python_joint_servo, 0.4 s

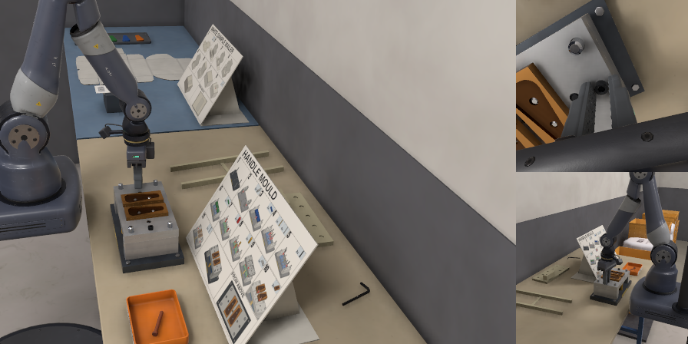R joints -4 26 126 -1 28 -165, 326 18 107, 0 -1 -100, 18 98 -1, 17. Torso joints 595. Base. Camera 159 -1294 899, 32 81 -49, 94 -32 7
arm.servo_j([-0.069, 0.455, 2.192, -0.012, 0.492, -2.878])
arm.gripper.move(0.017)
torso.move(0.595)
base.move(0.000, 0.000, 0.000)

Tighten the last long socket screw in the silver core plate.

arm.servo_j([-0.069, 0.455, 2.192, -0.011, 0.492, -1.997])
arm.gripper.move(0.000)
